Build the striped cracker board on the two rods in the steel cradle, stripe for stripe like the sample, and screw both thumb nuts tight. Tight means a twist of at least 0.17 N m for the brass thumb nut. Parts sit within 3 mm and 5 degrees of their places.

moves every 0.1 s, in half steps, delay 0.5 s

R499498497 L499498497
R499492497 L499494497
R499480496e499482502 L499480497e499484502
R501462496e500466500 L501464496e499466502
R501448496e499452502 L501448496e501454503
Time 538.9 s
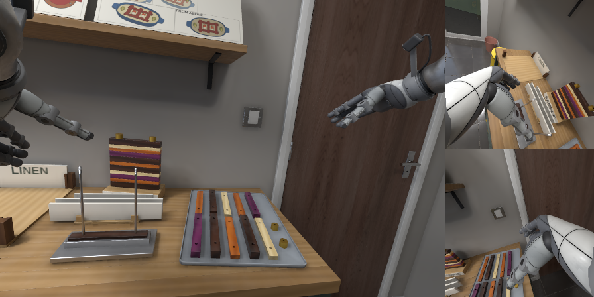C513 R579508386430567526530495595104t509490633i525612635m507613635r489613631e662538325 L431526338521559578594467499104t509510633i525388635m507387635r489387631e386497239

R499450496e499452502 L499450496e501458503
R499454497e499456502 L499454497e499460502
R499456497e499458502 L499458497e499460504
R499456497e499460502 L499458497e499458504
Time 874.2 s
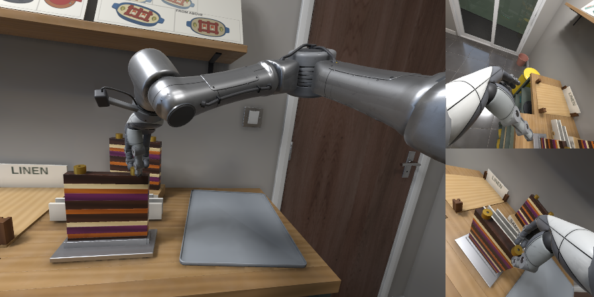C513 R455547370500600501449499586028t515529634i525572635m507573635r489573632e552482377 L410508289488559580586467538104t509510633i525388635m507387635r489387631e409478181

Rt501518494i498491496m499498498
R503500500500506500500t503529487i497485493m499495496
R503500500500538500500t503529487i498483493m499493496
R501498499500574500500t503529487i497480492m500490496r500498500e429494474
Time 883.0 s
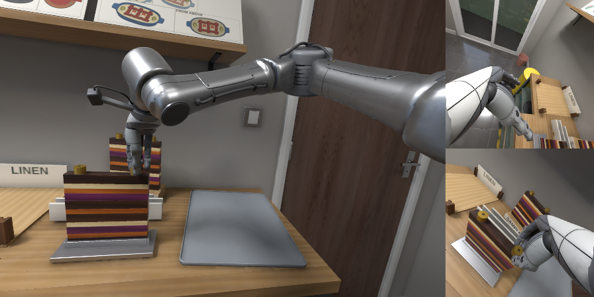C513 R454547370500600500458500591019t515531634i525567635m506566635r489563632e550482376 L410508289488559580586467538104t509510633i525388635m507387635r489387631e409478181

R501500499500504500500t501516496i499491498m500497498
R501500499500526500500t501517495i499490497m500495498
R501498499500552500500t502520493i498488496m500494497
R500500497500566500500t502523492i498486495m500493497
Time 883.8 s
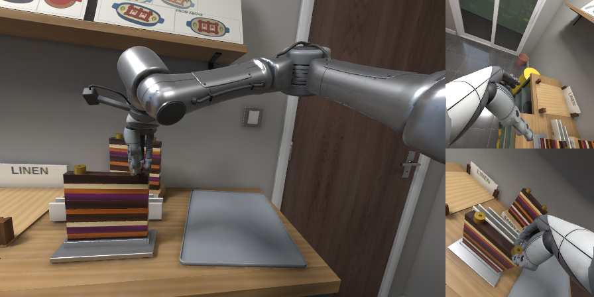C513 R455547370500600500469500595015t516534634i525565635m506565635r489560632e548482376 L411508289488559580586467538104t509510633i525388635m507387635r489387631e409478181

Rt503529488
Rt502522492i498489496m500490496
Rt501508498i499496499m500497499
Rt500499500i500501500m500501500
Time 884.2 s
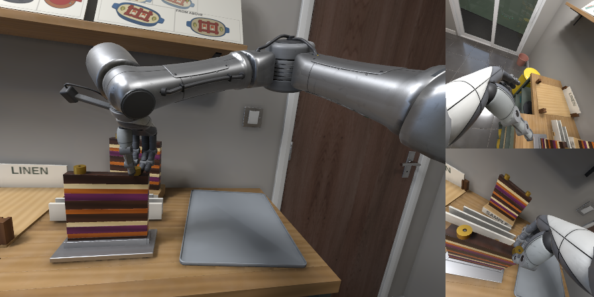C513 R454547370500600500505500600014t516535633i525563635m506566636r489560632e538481371 L410508289488559580586466538104t509510633i525388635m507387635r489387631e409478181

Rr500501500
Ri500501500r500502500
Rt500500499i500501500m500501500
Rt500498500i500503500m500503500r500504500
Rt499494500i499508500m500507500r500508500
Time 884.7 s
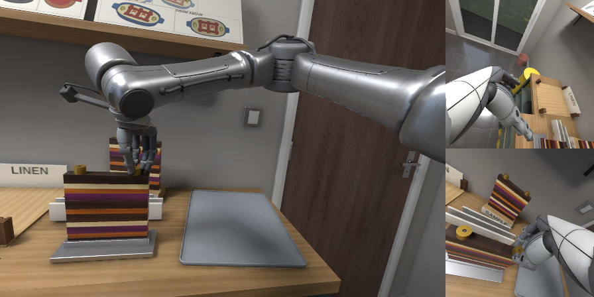C513 R454547370500600500505500600015t516534634i525564635m506567636r489560632e537481371 L410508289488559580586467538104t509510633i525388635m507387635r489387631e409478181

Rt499494501i499509500m500505500r500509500
Rt499496501i500506500r500510500
Ri500501500
hold
Ri500499500
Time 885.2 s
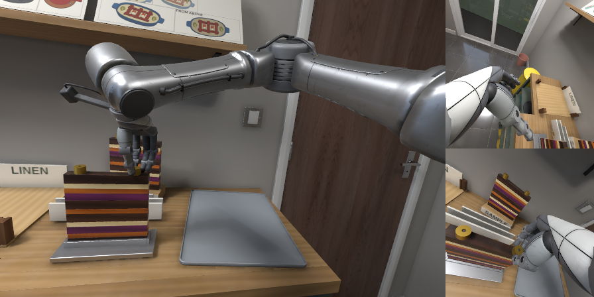C513 R454547370500600500505500600023t515531633i525569635m506571636r489565632e537481371 L410508289488559580586467538104t509510633i525388635m507387635r489387631e409478181

hold
hold
R503498500500468500500
R503498500500436500500
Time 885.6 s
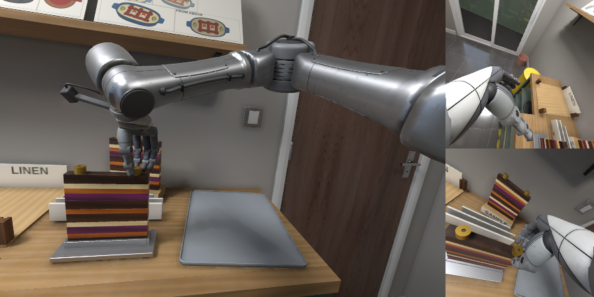C513 R454547370500600500505500600031t515527634i525574635m506574636r489575632e537481371 L410508289488559580586467538104t509510633i525388635m507387635r489387631e409478181

R506498503499422501500
R507498501499426501500e568508526
R506498500499452501500
R503498500500480503500
hold
R501498499500500500500t500503500i500499500m501497500r500497500
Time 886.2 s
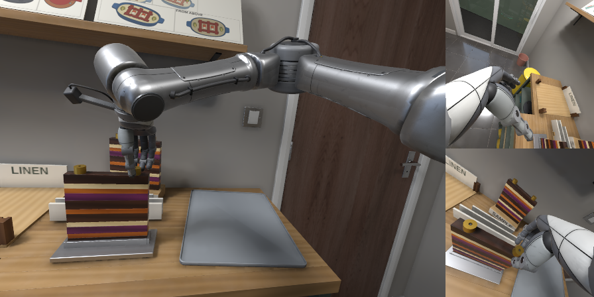C513 R454547370501600501484500599031t515527634i525574635m506574636r489575632e542482374 L410508289488559580586466537104t509510633i525388635m507387635r489387631e409478181

Rt501506500i500495500m501494499r500494500
Rt501506500m500494499
Rt501505500i500495500m500494500r500494500
Rt501505500i500495500m500495500r500494500
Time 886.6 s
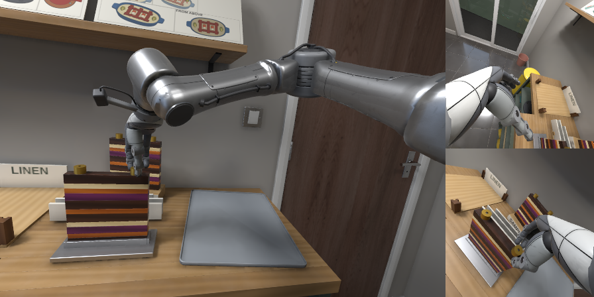C513 R455547370500600500450500587031t515527634i525574635m506574636r489575632e552482377 L411508289488559580586467538104t509510633i525388635m507387635r489387631e409478181

Rt500501500i500495500m500495500r500494500
R503500500t500502499i500499499m500499499r500495499
Rt501515495i499494497m500497498
Rt503528490i498488496m500494497
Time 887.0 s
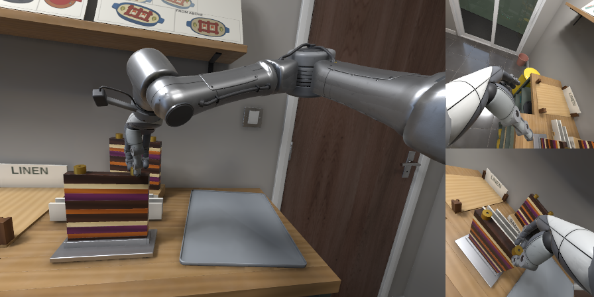C513 R454547370500600500450500587022t515532634i525570635m507569635r489570632e552482377 L410508289488559580586467538104t509510633i525388635m507387635r489387631e409478181

Rt504534486i498482494m499490496r500499500
R503498500500506500500t504532487
R501498499500536500500t503528489i498483494
R500498500500570500500t503531487i496481493m500489496
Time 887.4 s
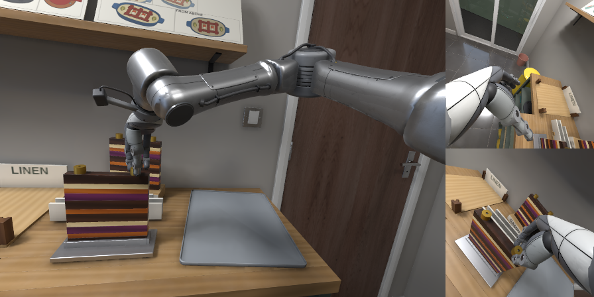C513 R454547370500600500450500587018t516533635i525567635m507566635r489563631e552482377 L410508289488559580586467538104t509510633i525388635m507387635r489387631e409478181

R499498499500588500500t503531486e417492466
R498498496501588499500t502524491i497486495m500492497
R500498497501558499500t501508498i500496499m500497499
Rt500499500i501502500m500499499
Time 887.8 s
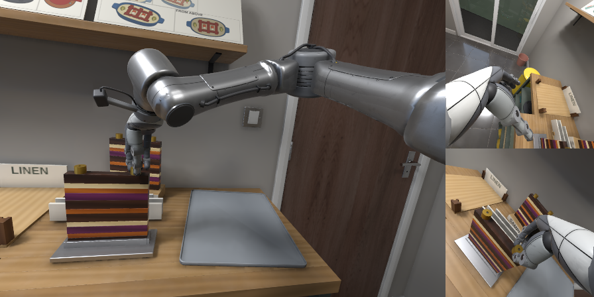C513 R455547370500600500454500589013t516537634i526567635m506566635r489562631e550482376 L410508289488559580586467538104t509510633i525388635m507387635r489387631e409478181

Rt500499500m500499499r500501500
R506500500t500499500i500503500m500499499r500502500
Ri500502500m500500499
Rt500498500i500504501m500503500r500504500
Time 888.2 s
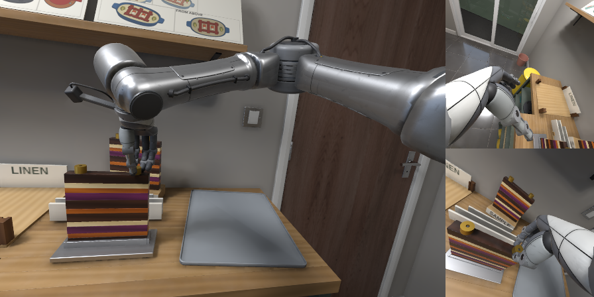C513 R454547370500600500504500600013t516537634i526565635m506567636r489561631e538481372 L410508289488559580586467538104t509510633i525388635m507387635r489387631e409478181

Rt499494499i500506500m500506500r500508500
Rt499493500i499504500m501506500r500509500
Rt499496500m501503500
R504498501500494500500t500499500i499500500m501500500
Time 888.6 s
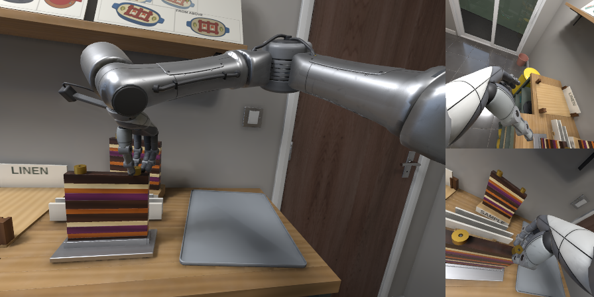C513 R454547370500600500514500599018t516534634i527568635m506568635r489563631e535481370 L410508289488559580586467538104t509510633i525388635m507387635r489387631e409478181

R504498501500464500500t500501500
R504498501500430500500m500499500
R506498500499412501500e576506533
R506498500499414501500
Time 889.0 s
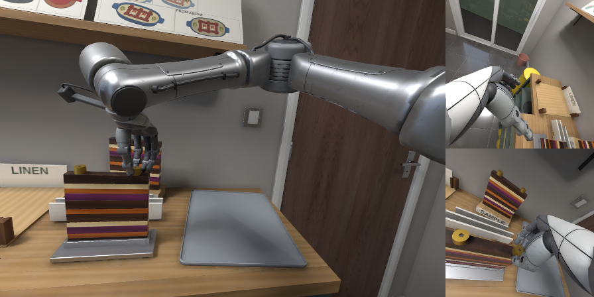C513 R454547370500600500514500599029t515528634i526573635m506574635r489571631e535481370 L410508289488559580586467538104t509510633i525388635m507387635r489387631e409478181

R506498500500444503500
R503498500
R501498499499496501500
Rt500501500i500499500m500498500r500499500
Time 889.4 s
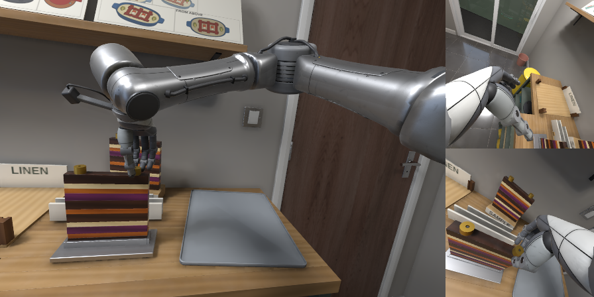C513 R454547370501600500489500599028t515528634i525573635m507573635r489573631e541482373 L410508289488559580586466537104t509510633i525388635m507387635r489387631e409478181

Rt501504500i500495500m500495500r500496500
R503498500
Rt501504500i500495500m500495500r500496500
Rt501503500i500495500m500495500r500496500
